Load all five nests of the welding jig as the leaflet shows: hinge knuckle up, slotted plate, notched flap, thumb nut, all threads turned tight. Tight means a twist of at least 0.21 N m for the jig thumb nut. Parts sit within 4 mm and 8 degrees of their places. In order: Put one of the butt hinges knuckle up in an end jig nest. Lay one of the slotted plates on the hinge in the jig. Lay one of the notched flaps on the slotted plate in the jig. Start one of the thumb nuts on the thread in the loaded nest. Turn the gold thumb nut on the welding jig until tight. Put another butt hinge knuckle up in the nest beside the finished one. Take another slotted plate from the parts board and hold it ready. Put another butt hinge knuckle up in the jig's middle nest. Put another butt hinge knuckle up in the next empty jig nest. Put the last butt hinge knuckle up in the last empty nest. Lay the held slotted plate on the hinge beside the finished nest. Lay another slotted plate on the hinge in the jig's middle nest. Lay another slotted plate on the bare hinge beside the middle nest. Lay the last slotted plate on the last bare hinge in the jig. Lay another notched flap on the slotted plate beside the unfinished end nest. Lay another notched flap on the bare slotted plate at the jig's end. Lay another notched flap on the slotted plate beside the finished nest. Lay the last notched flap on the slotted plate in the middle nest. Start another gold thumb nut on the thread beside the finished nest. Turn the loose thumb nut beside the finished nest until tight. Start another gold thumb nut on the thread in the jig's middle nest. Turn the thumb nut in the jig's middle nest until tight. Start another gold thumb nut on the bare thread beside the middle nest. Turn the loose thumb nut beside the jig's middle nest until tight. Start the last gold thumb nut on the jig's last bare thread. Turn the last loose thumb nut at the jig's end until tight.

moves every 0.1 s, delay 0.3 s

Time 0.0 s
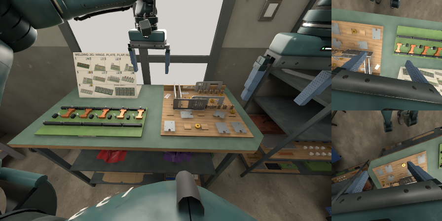C542 R564542303499600500401499515110e616500252 L486545354500600500401500515110e428504308 E509542

hold
R500497500 L500497500
R500490500e500491500 L500490500e500491500
R500483500e500482500 L500483500e500482500
R500481500e501478500 L500480500e499478500
R500485500e501484500 L500485500e499484500
R500493500e500492500
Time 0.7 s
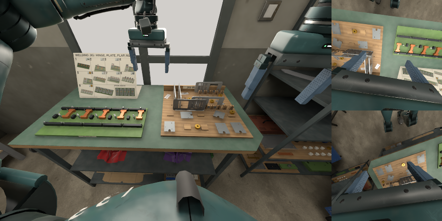C542 R564542303499600500401499515110e616500252 L486545354500600500401500515110e428504308 E509542

hold
L500500500
hold
hold
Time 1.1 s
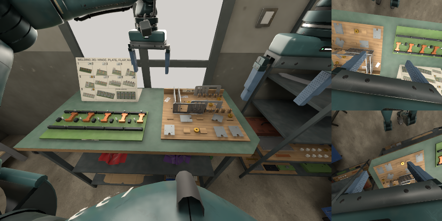C542 R564542303499600500401499515110e616500252 L486546354500600500401500515110e428504308 E509542

R508509495500502500500 L489506492
R517520490500503500500 L477513482
R525530484500505500500 L465519474500499500500
R529536482500506500500 L459521469
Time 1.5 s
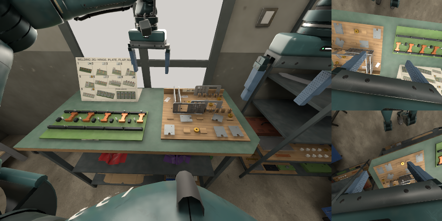C542 R565543302499600500401499516110e617501251 L485546353500600500401500515110e425504307 E509542

R531539481500506499500 L456523467
R531539481500506499500e520534471 L456524466499499500500e451513474
R531538480500507499500e518536469 L456525466
R531537481500507500500e515539468 L456524466
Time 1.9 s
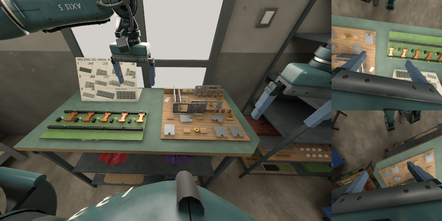C542 R576558295499600500403499523110e627513242 L469555341500600501401500514110e405509301 E509542

R527532484500505500500 L456524467500499500500
R521525487500504499500 L456524467
R511514492 L455524467499499501500
R504505497 L456524467499499501500
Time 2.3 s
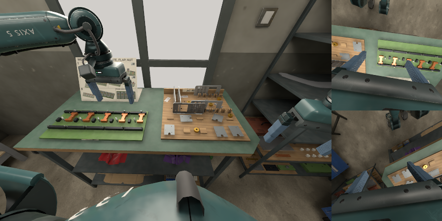C542 R589573288499600500405499532110e633529229 L450565327501600501401501513110e385517287 E509542

L463521472
L471516478
L483509487
hold
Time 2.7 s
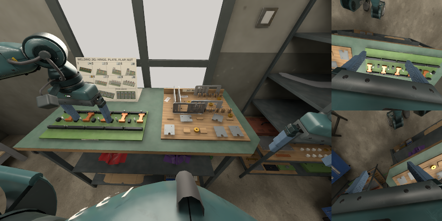C542 R592577286500600500406500534110e634533225 L433575314501600501401501512110e372532270 E509542

hold
hold
hold
B500500501
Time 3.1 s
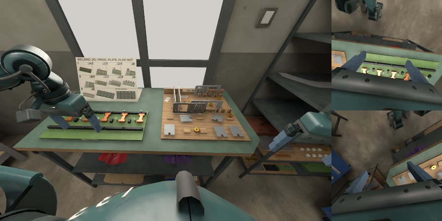C542 R592577286500600500406500534110e634533226 L429577310500600500401500512110e370536265 E509542

B503499509
B507496524
B512494541
B516492555
B519491565
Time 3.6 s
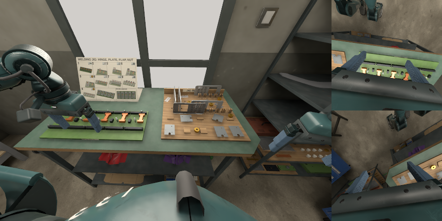C542 R592577286500600500406500534110e634533228 L429577310500600500401500512110e370536264 E509542

B520490570
B520491569
B519492563
B516493554
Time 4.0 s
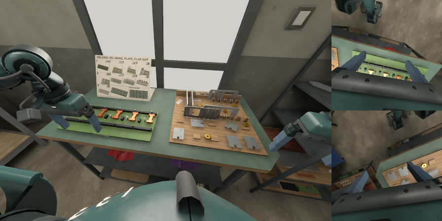C542 R592577286500600500406500534110e635533230 L429577310500600500401500512110e369536262 E509542

B512494540
B506496523
hold
hold
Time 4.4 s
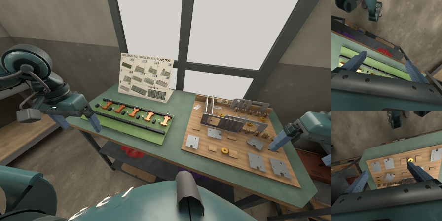C542 R592577286500600500406500534110e634533227 L429577310500600500401500512110e370536264 E509542

hold
hold
hold
hold
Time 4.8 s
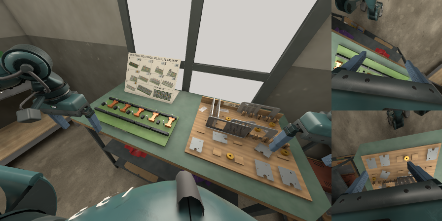C542 R592577286500600500406500534110e634533226 L429577310500600500401500512110e370536265 E509542

E499500
E485504
E461510
E439515
E437516
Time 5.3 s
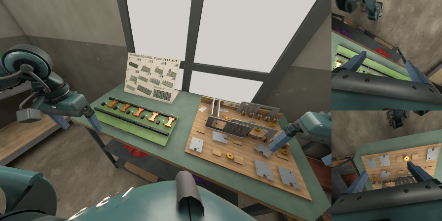C542 R591577287500600500406500533110e634533227 L428577310500600500401500511110e369536264 E508542

E455511
hold
hold
hold
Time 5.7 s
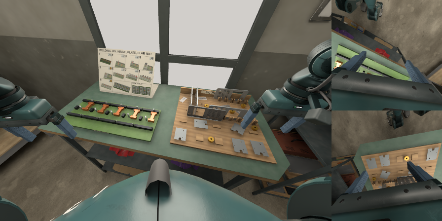C546 R575576307500600500400500510110e631531259 L411576291500600500401500487110e365535233 E494545

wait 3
B500501501
B501504511
B504509529
B506514547
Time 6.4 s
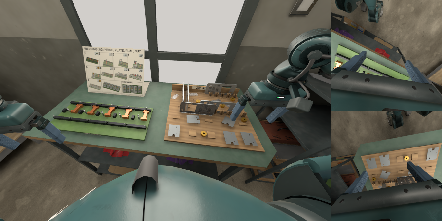C546 R572576309500600500400500507110e630531263 L409576288500600500401500484110e365535229 E493546

B507518559
B507519563
B507518560
B506515549
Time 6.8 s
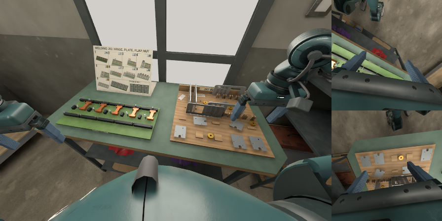C546 R572576309500600500400500507110e628531266 L409576288500600500401500484110e363534226 E493546

B504510533
hold
hold
hold
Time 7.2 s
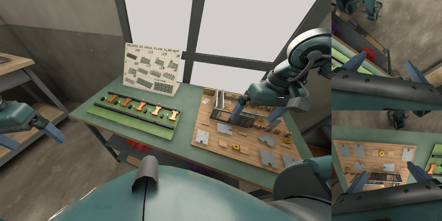C546 R573575309501600500400501507110e629531264 L409576288500600500401500484110e365535227 E493546

hold
hold
hold
hold
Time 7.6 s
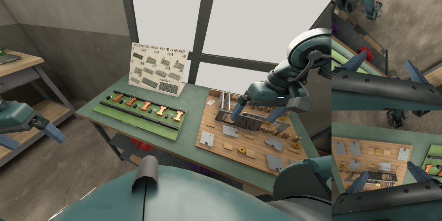C546 R572576309500600500400500507110e629531263 L409576288500600500401500484110e364535229 E493546

E497500
E480500
E455500
E434500
E432500
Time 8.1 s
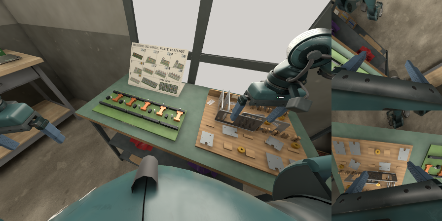C546 R571576311500600500400500505110e629531265 L408576287500600500402500482110e365535226 E492546

E451500
hold
hold
hold
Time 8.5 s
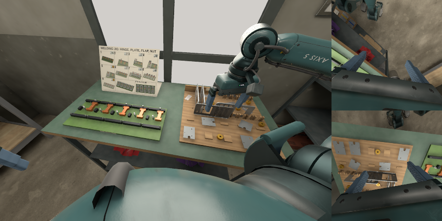C546 R548576326500600500402500479110e616531297 L396576262500600500409500458110e370535192 E477546

hold
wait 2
R512503509500506500463
R524507520500513500500
R537510530500519500500
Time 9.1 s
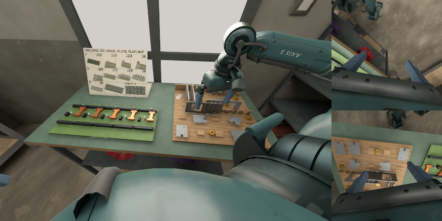C546 R544576328500600500403500476110e613531301 L395576258500600500411500455110e371535187 E475546

R543511535501522500500
R547512536501524500500
R547513537501524500500
R547513538500524500500
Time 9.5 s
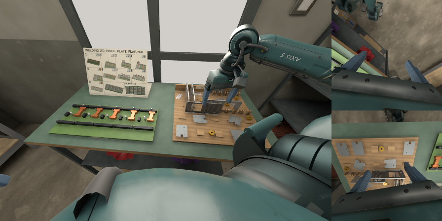C546 R556579337500600500400500496083e617540296 L395576258500600500411500455110e371535187 E475546

R547513538501524499500
R547513538501524499500
R547513538501524499500
R547512538501524500500
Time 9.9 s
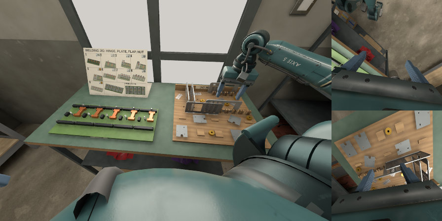C546 R575584352499600499405500530073e619543293 L395576258500600500411500455110e371535187 E475546

R546513537501524500500
R542519535501525500500
R536525531501523499500
R526530523501515499500
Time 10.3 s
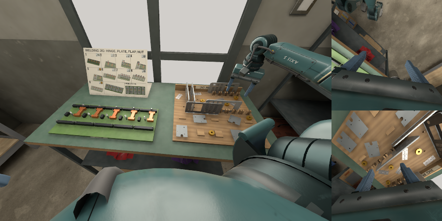C546 R595590367499600499421500561073e617540297 L395576258500600500411500455110e371535187 E475546

R515533514
R506530507
R502524503
R500514502
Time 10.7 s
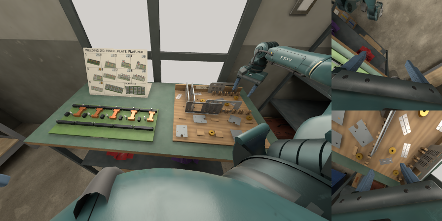C546 R609601377500600499440501580073e612537304 L395576258500600500411500455110e371535187 E475546

hold
hold
hold
hold
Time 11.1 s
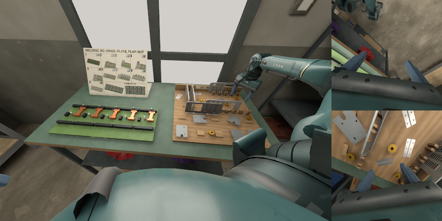C546 R610609379500600500440500580073e610538306 L395576258500600500411500455110e371535187 E475546

R501503498
R503506497500501501500
R504509496
R504512496
R502517497
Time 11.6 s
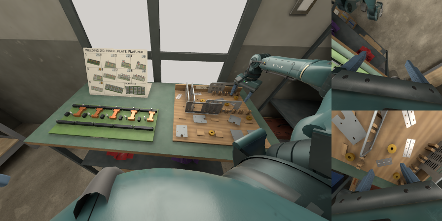C546 R611610378500600500440500580073e611538305 L395576258500600500411500455110e371535187 E475546

R500520498e498507503 Le500499500
R500519499e498506504
R500516500e497505505
R499512501500501500500e497503505
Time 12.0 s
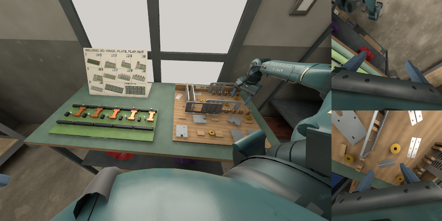C546 R612616377500600500441500581073e611540306 L395576258500600500411500455110e371534187 E475546

R500510499e498503504
R500507500e499501502
R500505500e499501502
Re499501502
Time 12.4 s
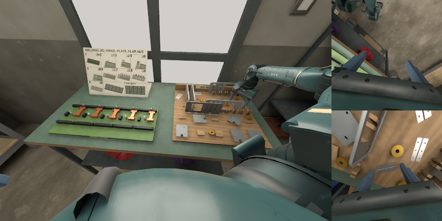C546 R612621377500600500441500581073e610541307 L395575258500600500411500455110e371534187 E475546

R500502500
hold
R500502500500500501478
hold
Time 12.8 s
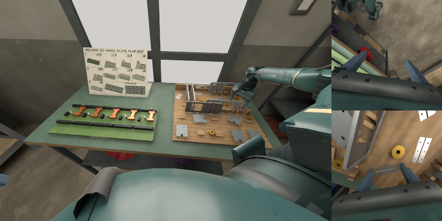C546 R612623377500600500442500581073e609541308 L395575258500600500411500455110e372534188 E475546

hold
hold
hold
hold
R500502500500499500493
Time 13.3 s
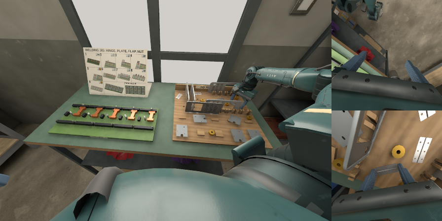C546 R612623377499600500442500581058e609541308 L395575258500600500411500455110e372534188 E475546

R500502500500499500504
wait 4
R500491500
R500478501
R500465501
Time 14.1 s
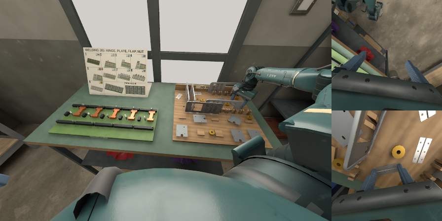C546 R612623377500600500441500581057e609541308 L395575258500600500411500455110e372534188 E475546

R501458500
R501455500
R500457500500501500500
R500463500
